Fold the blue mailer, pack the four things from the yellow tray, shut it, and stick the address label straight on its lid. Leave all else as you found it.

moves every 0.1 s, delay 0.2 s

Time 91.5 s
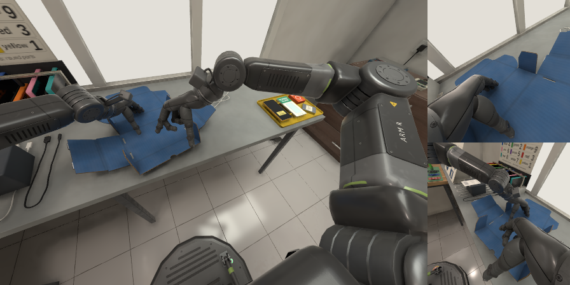C552 R479580318483588457411505546073t515488623i517602625m505548594r490540566l478540559e587536317 L436607359530595512518507402096t515512623i521394624m504394625r487393621l472396602e391546260 E476540

Rm500499495
Rt500501500i499496501
R501500504504495500500t500506502i500489502 L498496500
R503500510510487501500t500512501i500488501e499501501 L498482500
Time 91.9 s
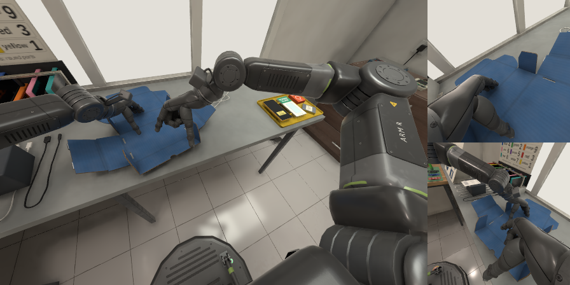C552 R479580318483588457411505546072t515488623i515605624m506544575r490540566l478540559e587536317 L436607359530595512518506402096t515512623i521394624m504394625r487393621l472396602e391546260 E476540

R505501514514481501500t500515500i500487495 L498472500
R507500514515478502500t500512498i500489490 L499470499t501503500
R508501513516478501500t500509494i501488484 L501479498t503509499
R508502514516478502500t500510487i501489487 Lt503509498
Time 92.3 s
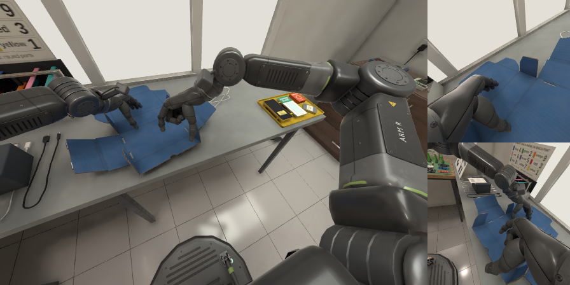C552 R481580322489593465405500531049t515502624i515588623m506543574r490540566l478540559e587536317 L435601359529595513519508402093t511502625i521394624m504394625r487393621l472396602e391544258 E476540

R507502515516479501500t500510485i500496493
R507502516515479501500t500509488i500497498 Lt501503499
R507502515516479501500t500504499i501495498r500500499
R508502514516478502500t500498501i500501499r499500500e496504502
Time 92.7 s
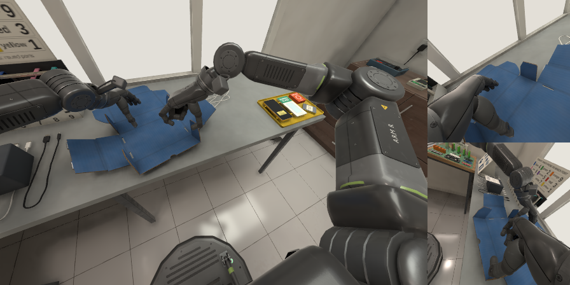C552 R484581328495598483400495503031t516514610i516577608m506543574r490540566l478540559e586540318 L436597359529595514518508402096t514511623i521394624m504394625r487393621l472396602e390542258 E476540

R508503514516478502500t500501499i500499500r499500500e498502501 L500499498
R509502515516478501500t501507496i501494498m500500498r500500499l501500499
R508504515516478501500t500501497i500499500m500501500r501500500l501499500
R508505515516479501500t500499499m500500501
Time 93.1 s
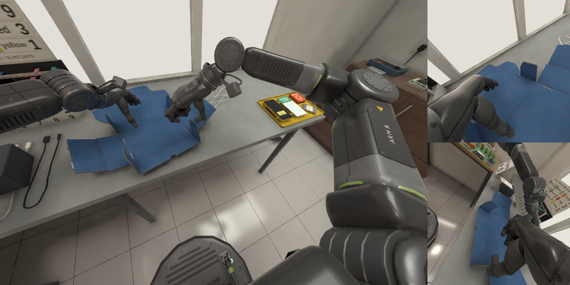C552 R487583335495600501403496474028t516517609i516575607m506543574r489540566l478540559e585541318 L436597359529595514518508402096t515512623i521394624m504394625r487393621l472396602e390542258 E476540

R508515513514480501500t500498500r500500501l500500501
R507525512513483501500
R505525507509488501500
R502514503
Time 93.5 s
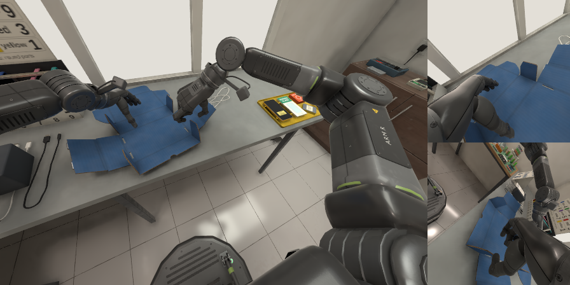C552 R490586341491598519414502449026t516518607i516575607m506543575r490540566l479539559e585543319 L436597359529595514518508402096t515512623i521394624m504394625r487393621l472396602e390542258 E476540

hold
R500499499
hold
R500503499t500504499i500496500
R500515499500500499500t501505499i501495500
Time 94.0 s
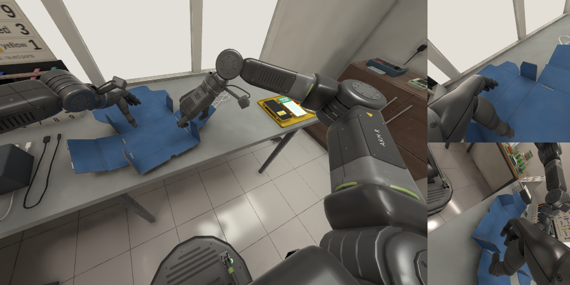C552 R491591343489596524418505443026t516518607i516575607m506543575r490540566l479539560e586547319 L436597359529595514518508402096t515512623i521394624m504394625r487393621l472396602e390542258 E476540

R500523499t501505500e498507501
R500521499i500495500
R500510499i500495500
Rt500502500
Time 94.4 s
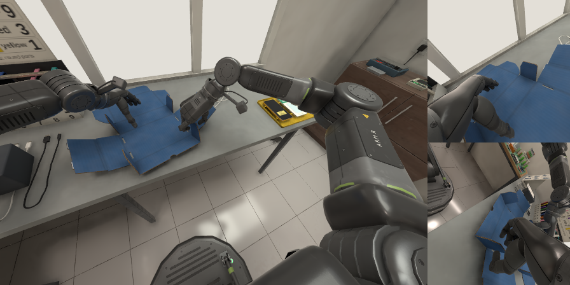C552 R491597343490597524418505443019t517523606i517570607m506543575r490540566l479539560e585549319 L435598359529595513518508402096t515512623i521394624m504394625r487393621l472396602e390542258 E476540

Rt500503500i501495500
R500499499t500504500i500495500
Rt500504500
Rt500504500i500495500
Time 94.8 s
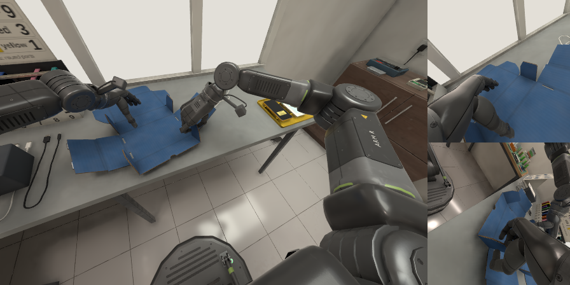C552 R491599343490597524418505443013t517526607i518565608m506543574r490540566l479539560e585549319 L435598359529595514518508402096t515512623i521394624m504394625r487393621l472396602e390542258 E476540

Ri501495500
Rt501503500i501495500
Rt501503500i501495500
Rt500504500i500495500
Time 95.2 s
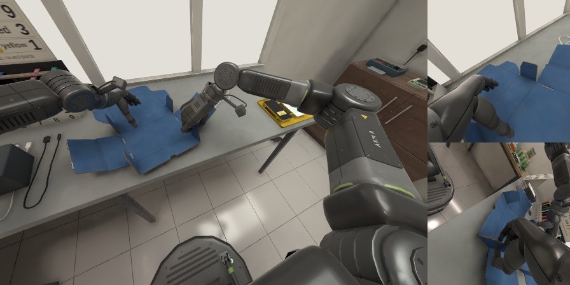C552 R491599343490597524418505443006t517530607i518559608m506543574r490540566l479539560e585549319 L435598359529595513518508402096t515512623i521394624m504394625r487393621l472396602e390542258 E476540

Rt500504500i500495500
Rt500504500i501495500
Rt500504500 L501499499
Rt500500499i500499499m500501500 L505500500500498499500
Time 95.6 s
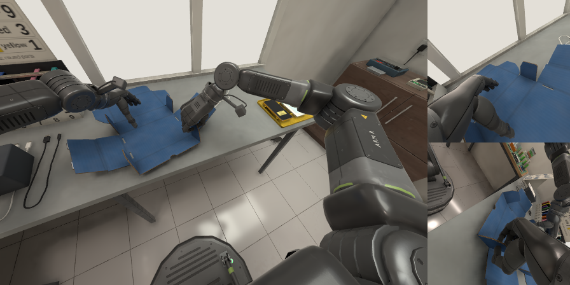C552 R491599343490597524418505443000t518534607i519554608m506543574r490540566l479539560e585549319 L435598359529595513518508402096t515512623i521394624m504394625r487393621l472396602e390542258 E476540

R500499496501501500500t500504497i500496497m500500497r500500498l500500498 L509502501500496497500
R499499490500503500500t501508494i501493494r500500497 L512503501500495496500
R499499483500506500500t501509494i502492494m500500497l501500497 L512503501500495496500e506500506
R498499479500508500500t501511494i502490494m500500497r500500497 L512502501501495497500
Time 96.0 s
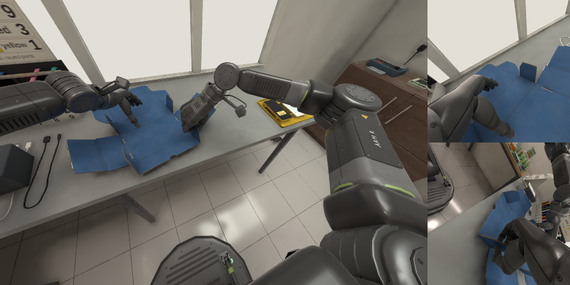C552 R491599342490596524418506444000t518536606i519551607m506544573r490540565l479539559e586549319 L438598359531594514522508403096t515512623i521394624m504394625r487393621l472396602e391542259 E476540

R498499478501509500500t501510495m500500497r500500497l501501497 L511502501501495497500
R497499478500509500500m500500497r500500497 L512502501500495497500
R497498479500509500500m500500497r500500497l500500498 L511503501500495497500
R496498479500509500500t501511495m500500497r500500497l500500498 L512502501500495497500
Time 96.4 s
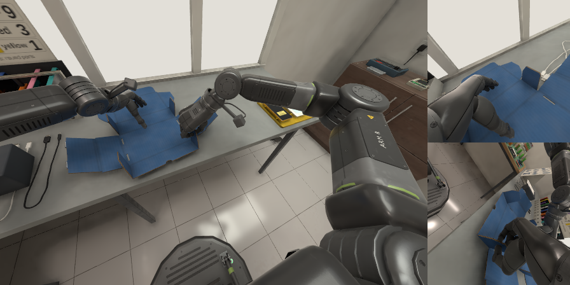C552 R490599336492596525412506452000t518536606i520551607m506544570r490540562l479540555e588548318 L442600360533593517528507404096t515512623i521394624m504394625r487393621l472396602e392542261 E476540

R496499479500508500500 L511502501501495497500
R496499480500507500500m500500497r500501497l500501498 L510501501500495497500
R497499484500506500500e500494500 L508502500500496497500
hold
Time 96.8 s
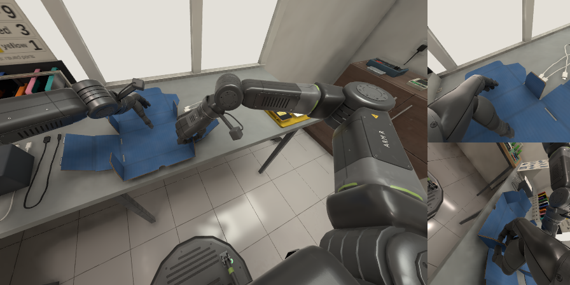C552 R489599328495596526408506462000t518536606i520550607m506545568r490540559l479540553e589547317 L447601361536591519535506406096t515512623i521394624m504394625r487393621l472396602e394544263 E476540

Rt501511494m500500497r499501499l500501499 L502500499
hold
hold
Rm500500498r500502499
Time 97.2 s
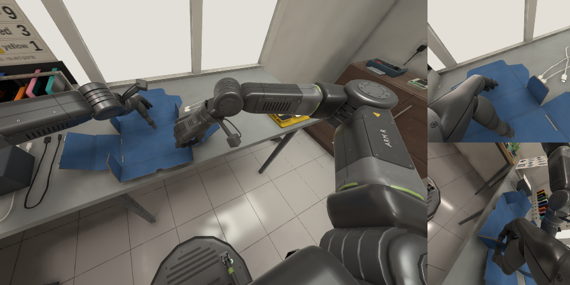C552 R488600325496596526406505466000t518536606i520550607m506545565r490541557l478541551e589545317 L448602361537591520537505407096t515512623i521394624m504394625r487393621l472396602e395545264 E476540

hold
hold
hold
hold
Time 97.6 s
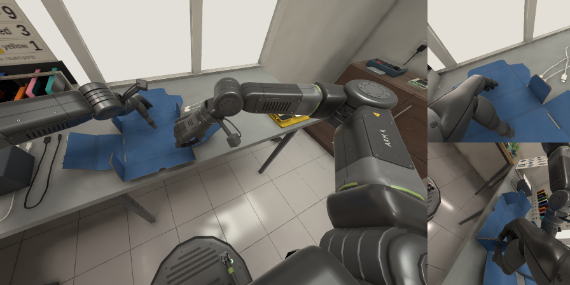C552 R488600325496597526406505466000t518537606i520551608m506545562r490543556l478542551e589545317 L448602361537591520537505407096t515512623i521394624m504394625r487393621l472396602e395545264 E476540

L504510501
L508521502
L508525502
L503517500
R503498500 L500512498r499502501
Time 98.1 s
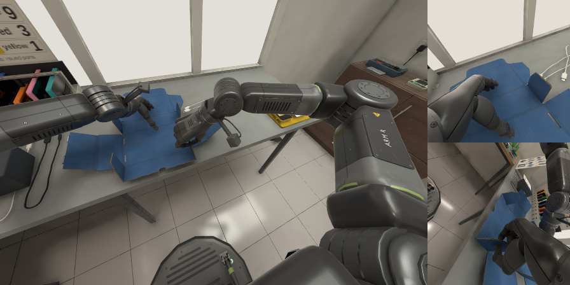C552 R488600325496596526406505466000t518537606i520551608m506545562r490543556l478542551e589545317 L450605362537591520537505407096t515512623i521394624m504394625r487393621l472396602e397547265 E476540

R506499502
R507499503
R504499503499501499500 Lr497503502
R499498509493501497500 L501510498r496503502
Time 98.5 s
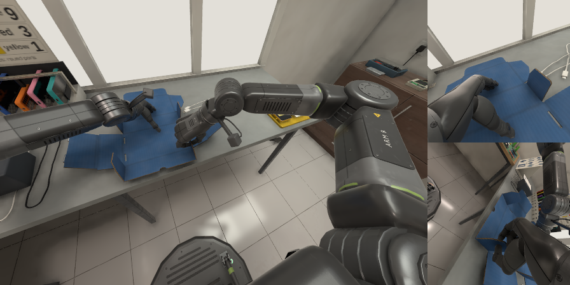C552 R489600326496596526406505466000t518537606i520551608m506545562r490543556l478542551e590546318 L450607363537590521537507407096t516512623i521394624m504394625r490392621l472396602e397550266 E476540

R494496517487501495500
R491497522483501493500 Lr495503502
R490499523483501493500 Lt498500500
R489502523483501493500 Lr495505502
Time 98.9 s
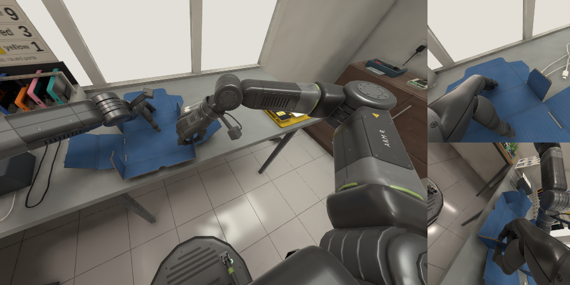C552 R490599329499598518406505466000t518537606i520551608m506545562r490543556l478542551e588546319 L450607363536591522537507407096t516512623i521394624m504394625r490392621l472396602e397550266 E476540

R490505523482501493500
R490509522481501492500e464507510 Lt496501499r496507502
R491512520482501492500 Lr496508502e501501501
R493512516486501494500 Lt495501499r496509502
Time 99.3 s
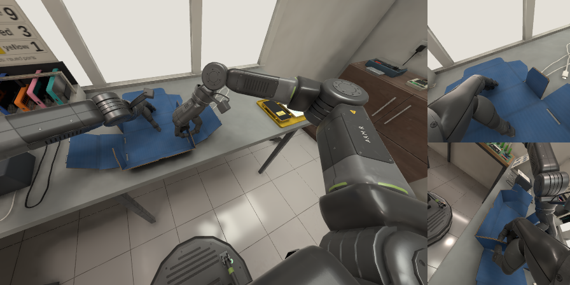C552 R487600336507600495406505466000t518537606i520551608m506546562r490543556l478542551e577549323 L450607364536591522537507408096t517511623i521394624m504394625r488390621l472396602e397550266 E476540

R495510511490501496500
R497507506t499510495 Lt495500499r496510502
Lt495499499
R499502500501500499500 Lt495498499r497511503
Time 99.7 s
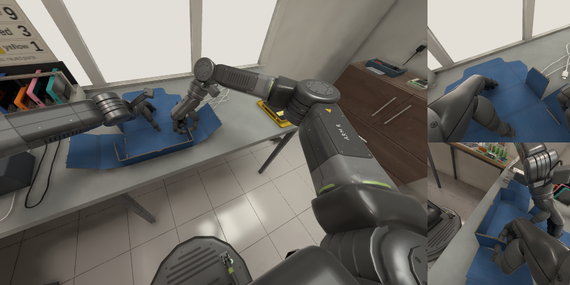C552 R485603341514596475406505466000t520537606i520551607m506546562r490543556l478542551e565551326 L450607364536591522537508407096t517512623i521394624m504394625r487390621l472396602e397549266 E476540

Lt493497500r497512504
Lt494495501
Lt493494501r497513504
Lr497514504
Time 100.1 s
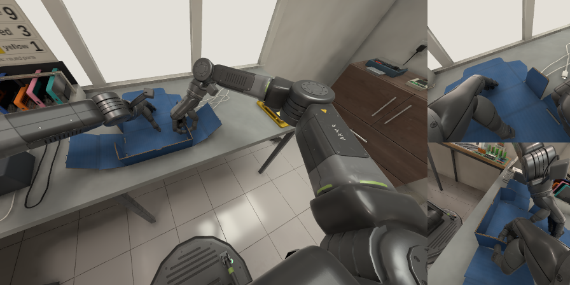C552 R484604342515595473406505466000t520536606i520551607m506546562r490543556l478542551e564552326 L450607363536591522537507407096t517513622i521394624m504394625r487390620l472396602e397549266 E476540

Lr497515504
Rt499509496
Rt499504498i501495497 Lr497517504
Rt500499500i500500501
Ri500501500 Lt493496500r498518504
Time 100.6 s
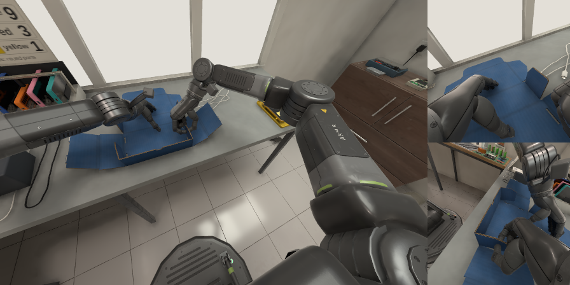C552 R484604342515595473406505466000t520536606i520551607m506546562r490543556l478542551e564552326 L450607363537591521537507407096t516511622i521394624m504394625r487390620l472396602e397549266 E476540

R500502500t500498500i500502500
Rt500498501i499503500 Lr498519504
Rt500497500i499504500
Rt499492501i498512500m500499505r500498504l501498502 Lr498520505
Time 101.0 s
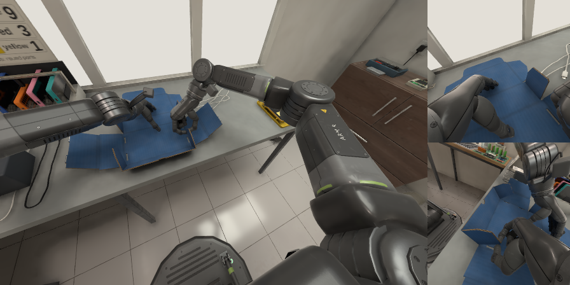C552 R484604342515595474406506466000t520534606i520552608m506545562r490543556l478542551e564552326 L450607363537591521537507407096t515511622i521394624m504394625r487390621l472396602e397548266 E476540

Rt498487500i498517500m500499506l501497503
Rt496487502i497519500m500500506r500498507l500498505
Rt497490502m500500506r500500504 Lr498520504
Rt499496500i499506500m500500505r500500502l500500503
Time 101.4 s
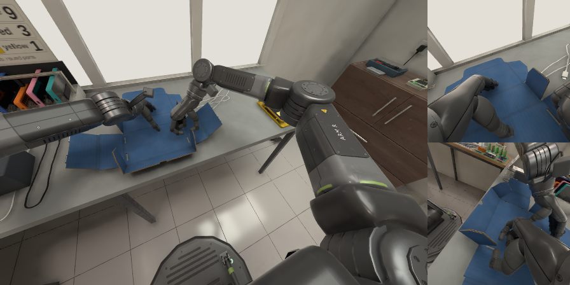C552 R485604342515595474406506466017t518524607i518566608m506544567r490541559l479539554e564552326 L450607363536591522537507407096t515511622i521394624m504394625r487392621l472396602e397548266 E476540

Rt500500499m500499505r500500502
Rr500500502l501500502 Lt495496500
Rr500500502 Lr498520503
R503485495504499502500r500500502l501500502
